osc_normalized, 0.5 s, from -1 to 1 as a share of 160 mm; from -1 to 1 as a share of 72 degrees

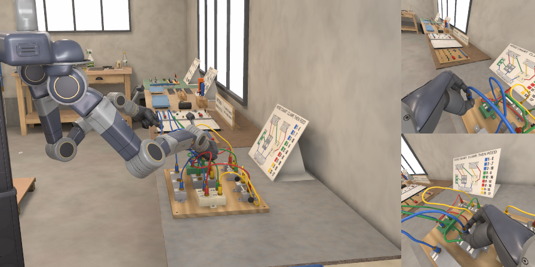R 647 6 1006, 5 76 -65, 99 -11 -5, 2, tips 14 34 124, 16 57 126, 7 45 63, -10 43 56, -22 42 51. L 598 253 1084, 57 -44 -69, -61 -80 1, 1, tips 16 -35 124, 16 -58 125, 7 -45 63, -10 -43 56, -22 -42 51. Base. Camera -258 -1426 1524, 52 82 -25, 84 -54 -1

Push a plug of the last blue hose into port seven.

[0.004, -0.001, -0.263, 0.000, 0.001, -0.004, 1.00, -0.012, -0.107, 0.071, -0.022, 0.097, 0.081, 0.000, 0.000, -0.007, 0.001, 0.006, -0.004, -0.003, 0.005, -0.006, 0.006, 0.016, -0.281, -0.004, -0.004, 0.008, 1.00, -0.003, 0.024, 0.016, -0.002, -0.015, 0.016, 0.000, -0.006, -0.007, 0.000, 0.000, 0.000, 0.004, 0.000, -0.006, 0.000, 0.000, 0.000]
